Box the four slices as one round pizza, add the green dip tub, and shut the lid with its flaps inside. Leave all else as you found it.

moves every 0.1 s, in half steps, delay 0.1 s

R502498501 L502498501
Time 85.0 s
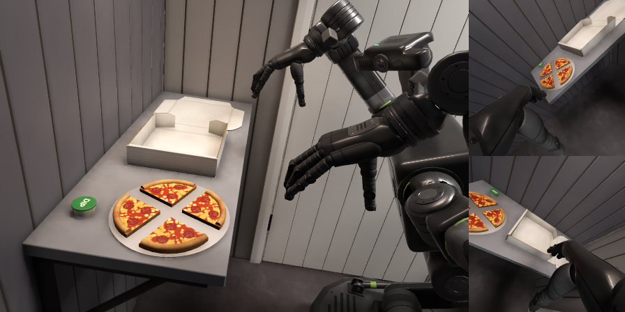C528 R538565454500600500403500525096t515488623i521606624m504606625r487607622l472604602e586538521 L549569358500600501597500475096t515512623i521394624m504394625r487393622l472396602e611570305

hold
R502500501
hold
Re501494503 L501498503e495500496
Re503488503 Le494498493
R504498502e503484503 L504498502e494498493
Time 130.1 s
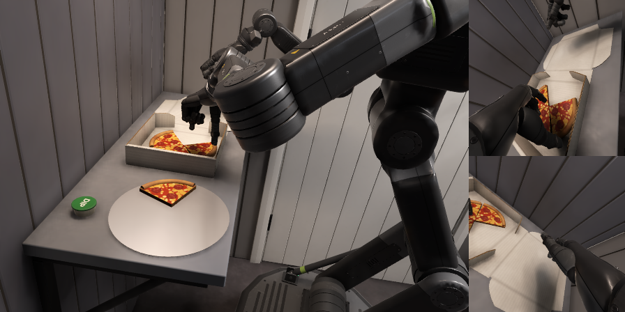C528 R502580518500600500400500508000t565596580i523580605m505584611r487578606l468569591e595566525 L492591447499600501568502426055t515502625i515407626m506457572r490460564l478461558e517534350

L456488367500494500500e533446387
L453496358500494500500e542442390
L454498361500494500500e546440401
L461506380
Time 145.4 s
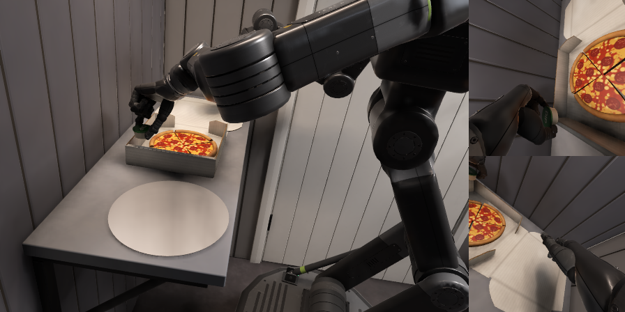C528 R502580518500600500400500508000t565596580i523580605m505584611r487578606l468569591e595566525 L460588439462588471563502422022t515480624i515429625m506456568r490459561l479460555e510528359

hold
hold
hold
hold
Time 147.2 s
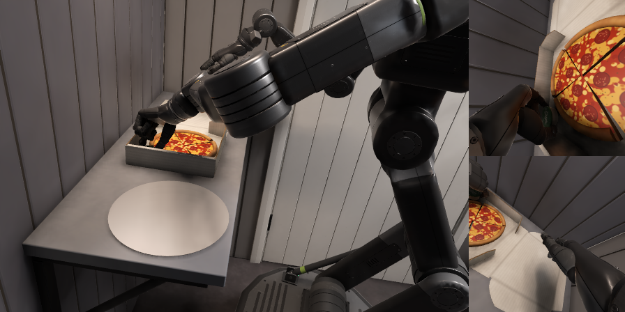C528 R502580518500600500400500508000t565596580i523580605m505584611r487578606l468569591e595566525 L461604441462588471563502422023t515480624i515429625m506456568r490459561l479460555e513536363

L502502499t500501500i500499500
Li500498500
Lt500502500i500498500
Lt500502500i500497500
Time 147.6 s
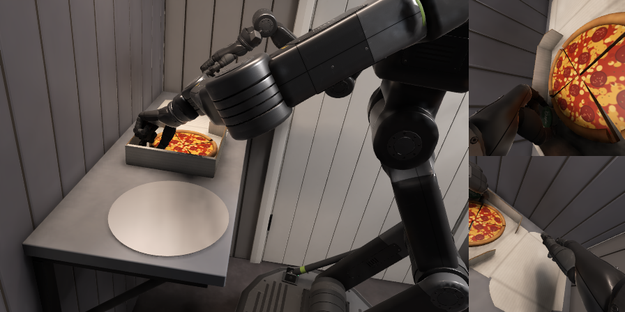C528 R502580518500600500400500508000t565596580i523580605m505584611r487578606l468569591e595566525 L461605441462588471563502422026t515482624i514427625m506456568r490459561l479460555e513536363

Lt500504500i500496500
Li500495500m500500501r500500501l500500501
Lt500504500
hold
L502490499
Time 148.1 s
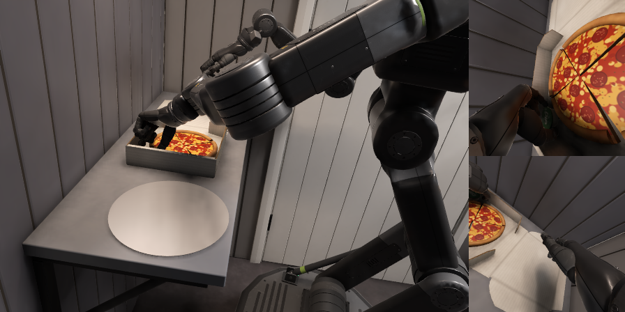C528 R502580518500600500400500508000t565596580i523580605m505584611r487578606l468569591e595566525 L461605441462588471563502422031t515485624i514422625m506456569r490459562l479460556e513536363

L502458499t500502500e489478493
L501426502502498499500t500497500i500503500m500500505r500501504l500501503e481462488
L498420513507492495500t500491500i501509500
L497440527516484490500t500488500i501512500
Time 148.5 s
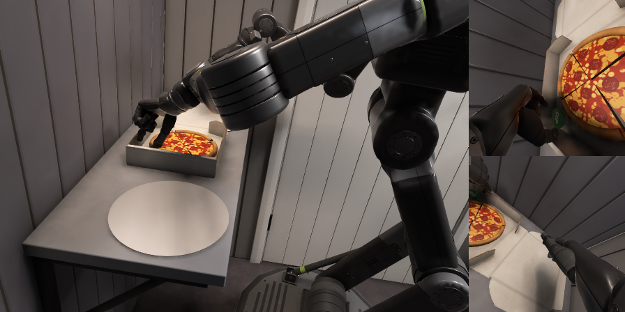C528 R502580518500600500400500508000t565596580i523580605m505584611r487578606l468569591e595566525 L460594442464589472565503424027t515483624i515425625m506457573r491460565l478461559e511531362

L494464544526474483500t500490500i500506500
L492482556535464477500t500497500i500504500
L493492564538458476500t500497500
L491494565540458475500t500499499i500504499
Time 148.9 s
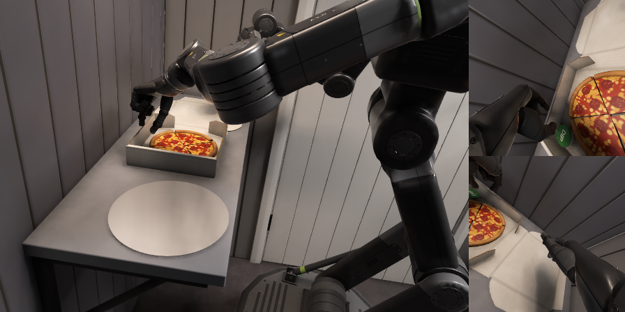C528 R502580518500600500400500508000t565596580i523580605m505584611r487578606l468569591e595566525 L459589453480597487581509442015t515475624i515432626m506457574r491460566l478461559e510533369

L493496564540458475500t500497499i500506499m500500498r500500498l501500498
L492496562541458477500t500501500i500501500m500500501r499500500l501500500
L494498561539458478500t500497500i500503500m500500499r499500499l500500499e513520550
L493500560537460479500m500500498r500499498l500500499
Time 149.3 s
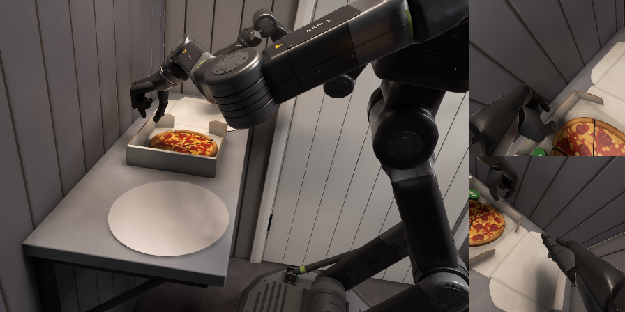C528 R502580518500600500400500508000t565596580i523580605m505584611r487578606l468569591e595566525 L457589467496599513595508471012t515473624i515436625m506457573r490460565l479461559e512539379

L494508549531468481500t500501500i500499500m500500501r500500501l500500501
L497518535524476485500t500501500i500497500
L498524518514486493500t500501501r500500502
L501530508
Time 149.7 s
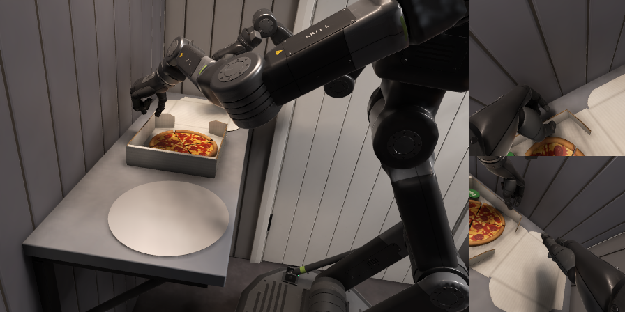C528 R502580518500600500400500508000t565596580i523580605m505584611r487578606l468569591e596566525 L455593476502595531599501490012t515473624i516435625m506457574r490460566l479461559e515542387

L500532500
L502532499
L501520497
hold
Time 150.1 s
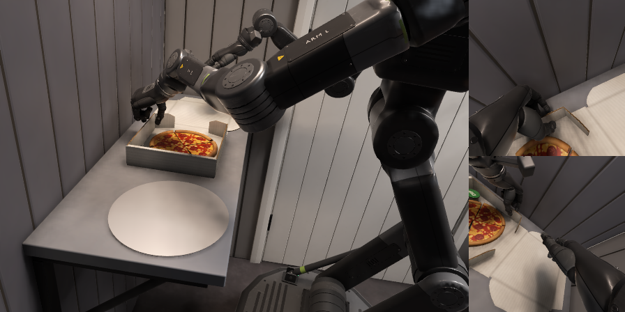C528 R502580518500600500400500508000t565596580i523580605m505584611r487578606l468569591e596566525 L455599476502595531599502490012t515472625i516434625m506457574r490460566l479461560e517544388

L501498497
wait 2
Lt500494500i500503501
hold
Lt500494500i500505500
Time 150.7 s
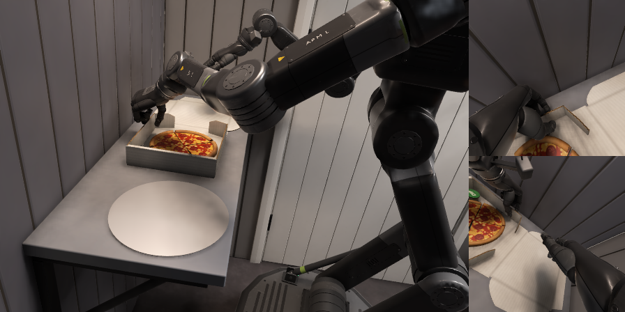C528 R502580518500600500400500508000t565596580i523580605m505584611r487578606l468569591e596566525 L455599476501595531599502490007t515468625i516436626m506457574r490460566l479461560e517544388

Lt500494500i501507500
Lt500495500i501507500
Lt500495500i501506500
Lt500495500i501507500
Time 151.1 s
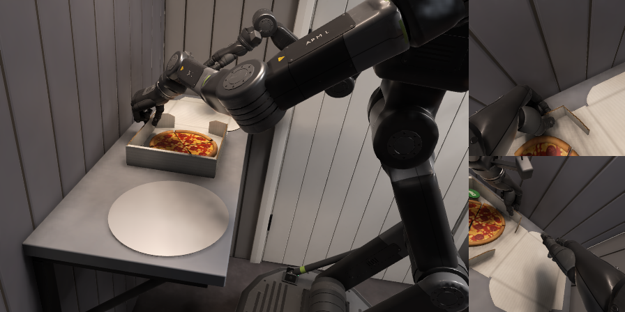C528 R502580518500600500400500508000t565596580i523580605m505584611r487578606l468569591e596566525 L455599476501595531599502490000t515462625i516443626m506457574r490460566l479461560e517544388

Lt500495499i500506499
R488504502499498503500 L503492497i500504498r500500499
R465516510493494505500 L505482496t501493497i501508497m500500498r500500498l500500498
R446526516490492508500 L509476497500498500500t501489495i502512495m500500497r500500497
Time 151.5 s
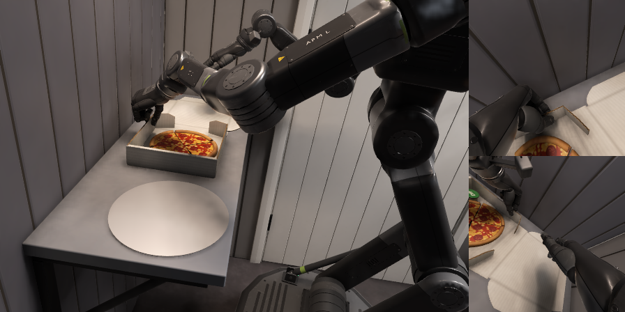C528 R499581518499600498400499507000t565596580i523580605m505584611r487578606l468569591e594566525 L456598476501595531599502490000t515460625i516446626m506457574r490460566l479461559e517544388

R441528518489490510500 L514476497t501489496m500500497r500500497l501500497
R441528518489490510500 L520480497t501489496m500500497r500500497
R441528518489490510500 L525484498m500500497r500500497l501499498
R440530517489490510500 L527486499m500500497r500500497l501500498
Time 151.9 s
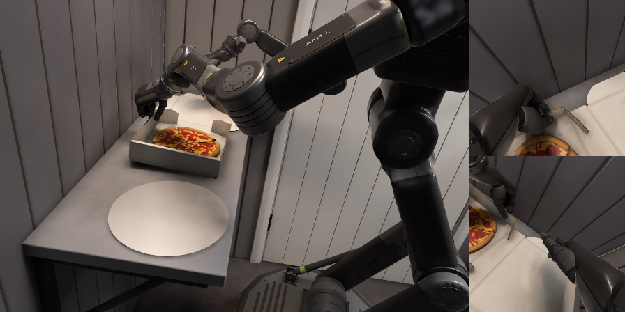C528 R486588521494599489400494500000t565596580i523580605m505584611r487578606l468569591e588564526 L459594476501595531600502491000t515460624i516447625m506457570r490460562l479460556e517545386

R440530517489490510500 L527488499m500500497r500500497l500500498e499500492
R439528519491490510500 L525488500e497500492
R439528519491490510500 L525488500m500500497r500499497l500500498e500502494
R454522514493494509500 L521490499e502504495
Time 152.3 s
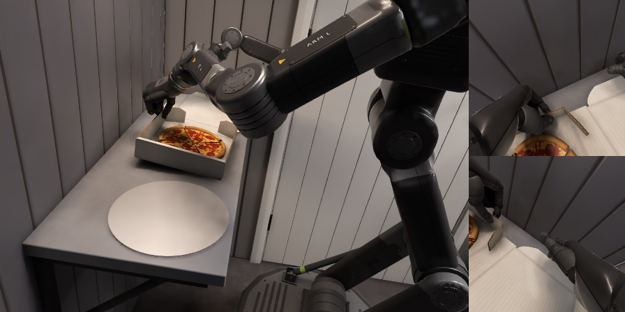C528 R473594524490598481401488493000t565596580i523580605m505584611r487578606l468569591e578560525 L464593476501595531600502491000t515460624i516447625m507456567r490460559l479460554e517545384

R477510506496498506500 L513492500m500500497l500499498e501500497
hold
Lm500499498r499499499
R503496497
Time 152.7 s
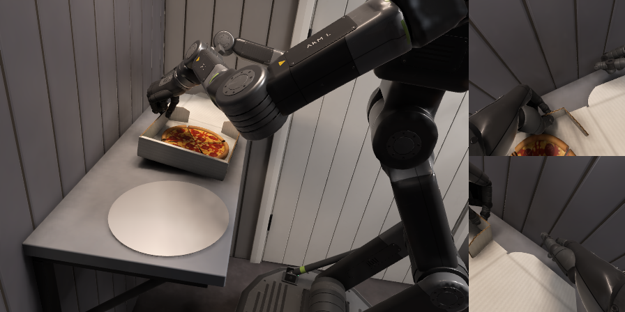C528 R470596525488597478401486492000t565596580i523580605m505584611r487578606l468569591e575559525 L465592476501595531600502491000t515460624i516447625m507456564r490459557l478459552e517545384

R500500500 Lm500499499l500499499
R490518508500506500500 Lr500499499
R481536513500512500500
R484550510500512500500
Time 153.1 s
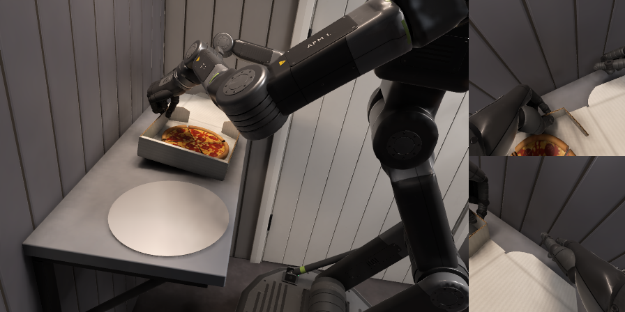C528 R468600526487597479401486496000t565596580i523580605m505584611r487578606l468569591e574559524 L465592476501595531600502491000t515460624i516447625m507455563r490458556l478458551e517545384

R493552505
R506544498
R511530496
R517514494
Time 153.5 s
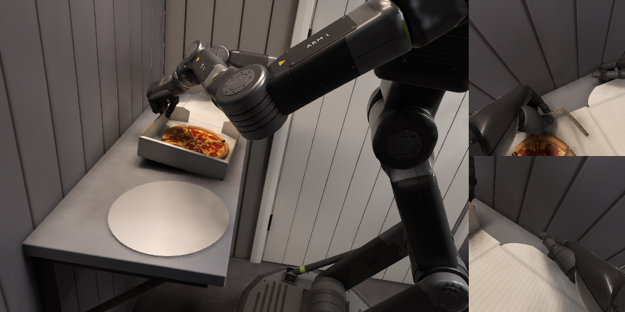C528 R467609527487597479401486499000t565596580i523580605m505584611r487578606l468569591e573560522 L465592476501595531600502491000t515460624i516447625m507455563r490458556l478458551e517545384

R521504493
R523496494
R521498495 L501498497
R514496497 L501510497
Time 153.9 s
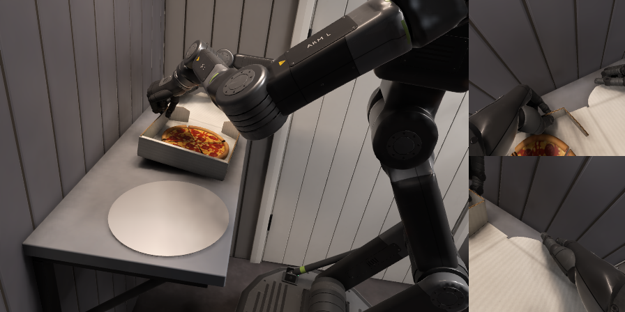C528 R472610526486597479401486499000t565596580i523580605m505584611r487578606l468569591e578562522 L465592476501595531600502491000t515460624i516447625m507455563r490458556l478458551e517545384

L499522498
L497528499
L497526499t501491497i501508497r500499500
L499518498t500497499i500503499r500499500
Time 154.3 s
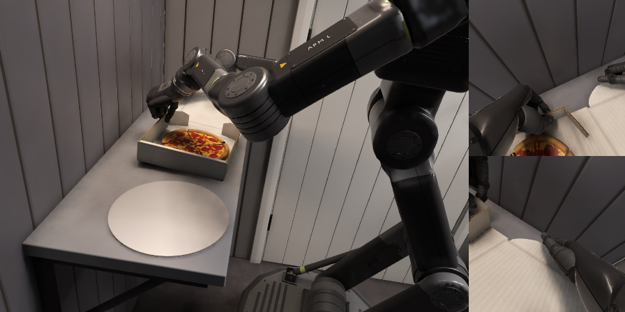C528 R472610526487597479401486499000t565596580i523580605m505584611r487578606l468569591e578562522 L465597477501595531600502491000t515460624i516447625m507455563r490458556l478458551e518547385

Lt500501500i500499500r500501500
Lt500502500i500499500r500501500
Lt500502500i500498500
Lt500502500i500498500
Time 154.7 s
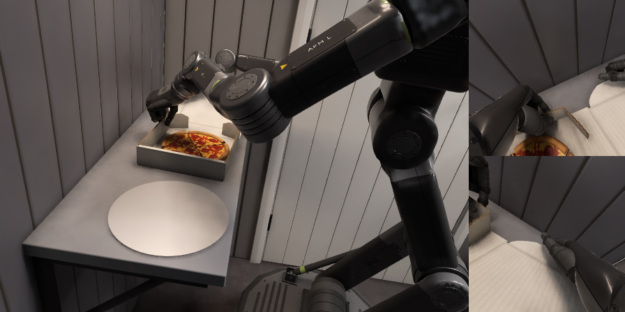C528 R472610526487597479401486499000t565596580i523580605m505584611r487578606l468569591e578562522 L464598477501595531600502491000t515462624i516445626m507455563r490458556l478458551e519547385

Lt500505500i499495500m500500502r500500501l500501501
Li499495500m500499504r500502503l501502503
Lm500500505r500501506l501502505
Lm500501507l500501503
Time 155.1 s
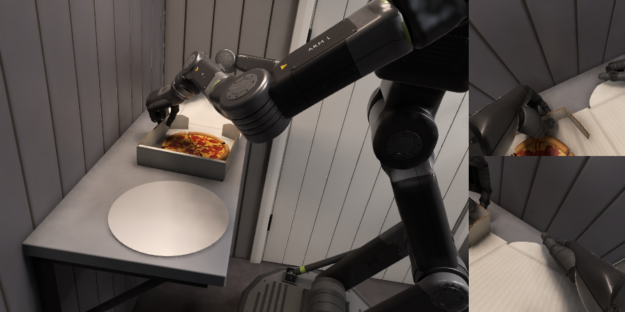C528 R472610526487597479401486499000t565596580i523580605m505584611r487578606l468569591e578562522 L465598477501595531600502491004t515467624i516440625m507455567r490460559l479460554e519547385

L501492497r500500503l500500502
L501468497m500500502r500500502l500500502
L506444500502502499500m499500502r500500502
L526446508506508498500r500500502
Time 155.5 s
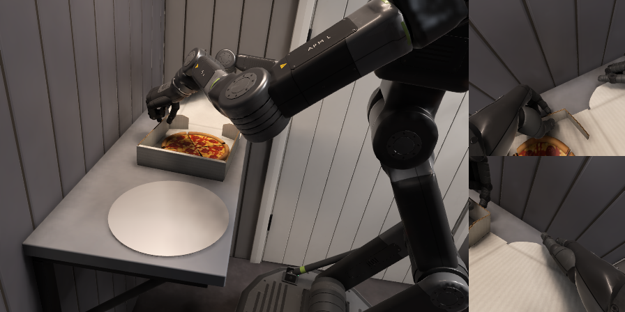C528 R472610526487597479401486499000t565596580i523580605m505584611r487578606l468569591e578562522 L465593477501595531600502490004t515467624i515439625m507456571r490460563l478461557e518546384

L553466518510518499500r500500502l500500502e498498482
L578486528516526497500m500500502r500500502e505508479
L593496536520530495500t500498500i500503500l501500502
L592506544521532495500t500496500i500505500
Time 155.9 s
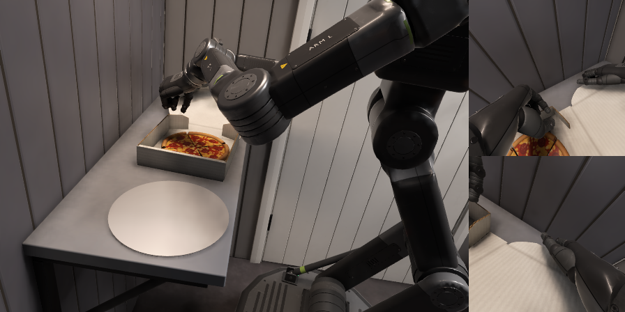C528 R472610526487597479401486499000t565596580i523580605m505584611r487578606l468569591e578562522 L478589483508592539597502475004t515467624i516440626m506456574r490460565l478461559e519547381

Ri500501501 L585512555520532497500
L570520567517528500500t501496500i501506500
L560524576517526505500t500496500i501506500e518514545
L552530575517524505500t500496500
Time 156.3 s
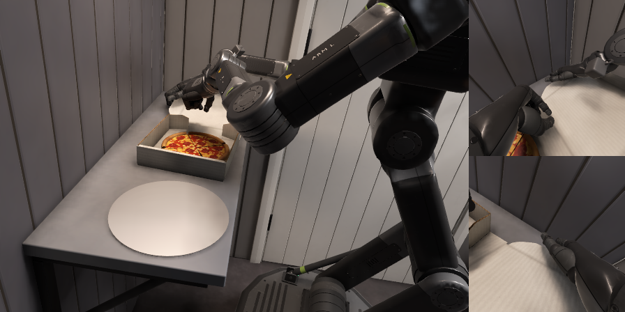C528 R472610526487597479401486499000t565596580i523581606m505584611r487578606l468569591e578562522 L493593498517586548590507456000t515462624i516446626m506456574r490459566l479461559e523552386

Ri500499499 L541530564515520506500t500496500
L526536538510512503500
L509536514t501496499i501507498m500500499
R505496496 L501536497t500496498m500500497r500500497l500500498
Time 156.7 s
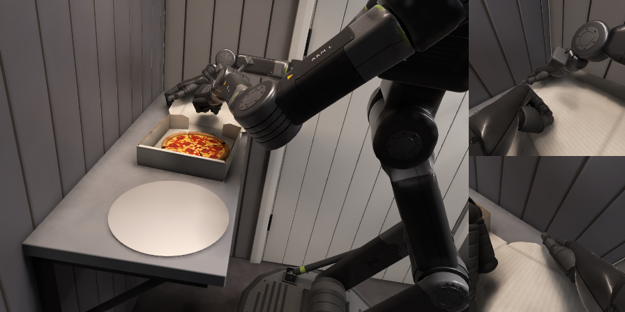C528 R472610526486597479401486499000t565596580i523580605m505584611r487578606l468569591e578562522 L498600508519583552585512448000t515460625i517448626m506456574r490459566l479461559e526554393

R509496495 L501532496i501506498
R513496495i501500499 L500534494m500500497r500500497l500500497
R513496495i501499499 L499536492t500494498i501506498m500500497r500499498
R514494493 L500540489t499490497i501508497m500500497r500500497l500499498
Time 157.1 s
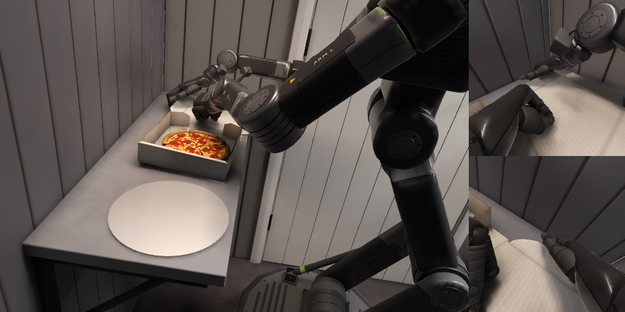C528 R474610526487597479401487499000t565596580i523582605m505584611r487578606l468569591e580563522 L498605508519583553584513448000t518461624i517450625m506456570r490459562l479461556e528555394

R514490493 L500540489t498489496i501509496m500500497r500500497l501499498
R518486492i501498499 L500536489i502509496m500500497r500500497l501499498
R523486492i501497499l501498499 Lt496492497i502508497m500500497r500499497l500499498
R527488493 Lt495490497i502510496m500500497l500500498
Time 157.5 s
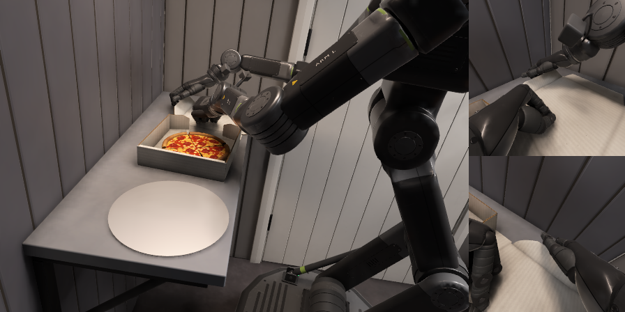C528 R478608525487597479401486499000t565596580i524582605m505584611r487578606l468571592e584564523 L498606507520582554584514448000t522459623i518450625m506456566r490459559l479459554e528556393

R529492492i500496499l501497499 Lm500500497r499499498l500500498
R531496491l501496499 Lm500499498r499499498l500499498
R529498492i500496499 Lm500499498
R521500493i500496499 Lt494491497r500499499
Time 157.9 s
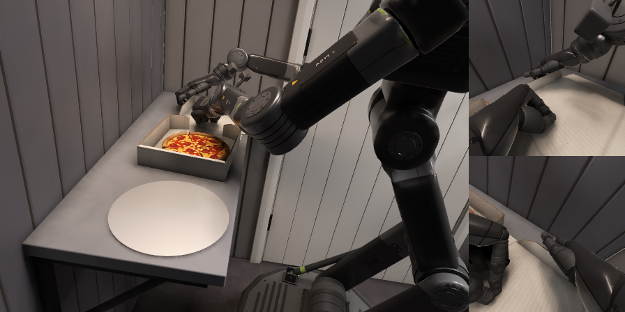C528 R483607524486597479401486499000t565596580i524581605m505584611r487578606l468570592e589566523 L498606507520582554584514448000t522459623i518450625m506455563r490458557l478458552e528556393

Ri500496499l501496498
Lt494490497m500500501
Ri499496499
hold
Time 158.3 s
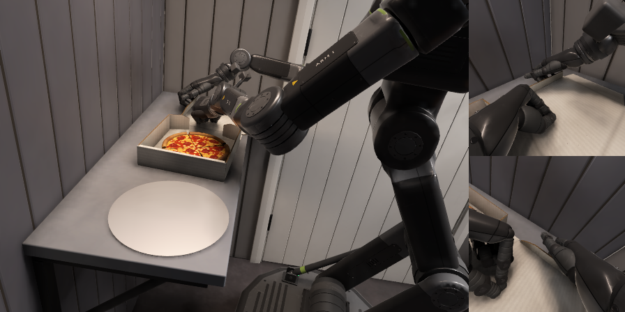C528 R483607524486597479401486499000t565596580i523581605m505584611r487578606l469568591e590566523 L498606507520582554584514448000t522459624i518450625m506455564r490457556l478458551e528556393

Lt494491498i500509497
R513502500i500496499 Lt494492498r500500501
R525502498500502500500 Lt494493498i501507497m500501501l500501501
R535504496500504500500l500497500 Lt495492497i502509497
R537508496 Li501508497r500500501
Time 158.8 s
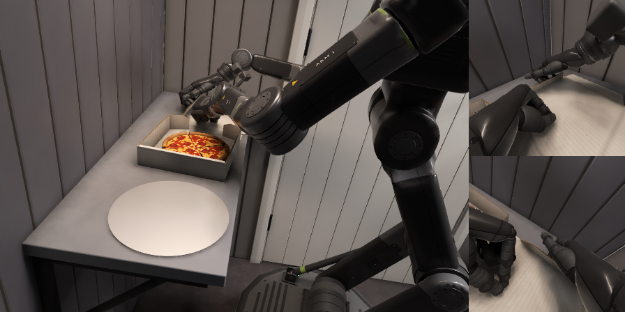C528 R486606523486597479401485499000t565596580i523580605m505584611r487578606l469568590e594567523 L498606507520582554584514448000t522458624i517449625m506455564r490457557l478459552e528556393

R530514496l500498500 Lt494494498i501507497m500500502r500501502l501500502
R524518496i500499500 Lt494492498i501508497l501500501
R518520498i500502501r500495499l500502500 Lt494494498i501507497l501500501
R515522499i500503501m500497500 Lm500500501
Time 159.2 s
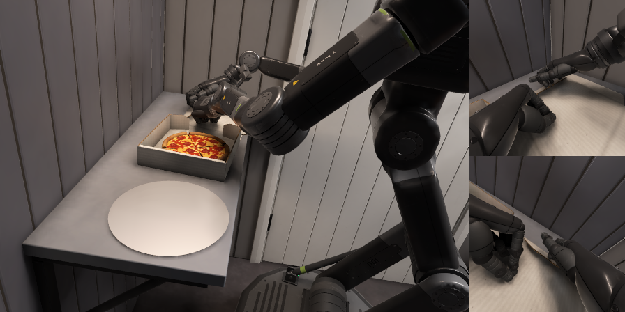C528 R491607523485597480401484500000t565596580i523577604m504586611r487582606l469566590e598568523 L498606507519582554584514448000t522458624i517449625m506456566r490458559l479459553e529556393

R511520500i500503501r500495499 Lt494495499i501506498m500501502r500500501l500501501
R506516500m501496500r500496499l500501501 Lt494494499i501507498r500500502l500501502
Lr500500501
Lt494494498
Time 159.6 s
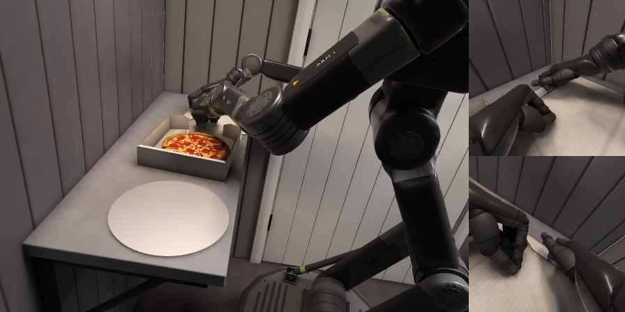C528 R492609523484597480401484500000t565596580i523580605m505586611r487577605l469568591e599568522 L498606507519582554584514448000t522458624i517449626m506457568r490458560l478460555e529556393

R503510501m500496500 Lt495491497i502511496m500499498r500500498l500499499
Rr500500501 Lt495490496l501499498
Lt495489496i502513495m500500497r500499497
R503512501m499496501r499501501 Lm500500497l500499498
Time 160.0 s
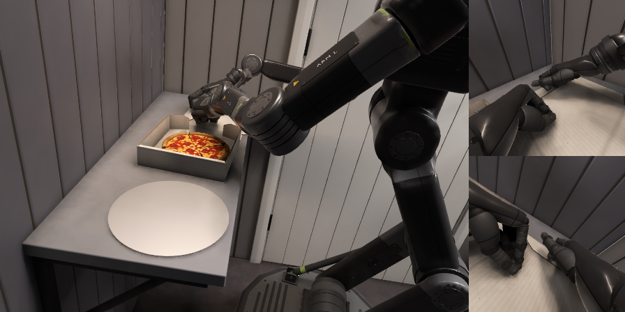C528 R492609523484597480401484500000t565596580i523580605m505584611r487576605l469568591e599568522 L498606507519582554584514448000t522457624i518449626m506456566r490458559l479459554e529556393

hold
Rr500502501 Lm500499498r499499498l500499498
Rr500502501
Rr500502501
R501508502m500498501
R501496502
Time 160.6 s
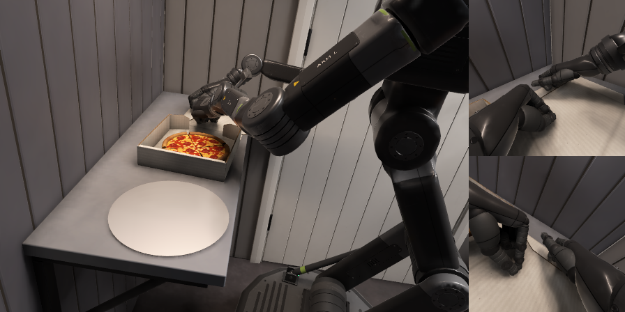C528 R492609522484597480401484500000t565596580i523580605m505584611r486578606l469568591e599568522 L498606507519582554584514448000t522457624i518449626m506455563r490457556l478458551e529556393

R495488504
R487484506
R477488508
R472492510
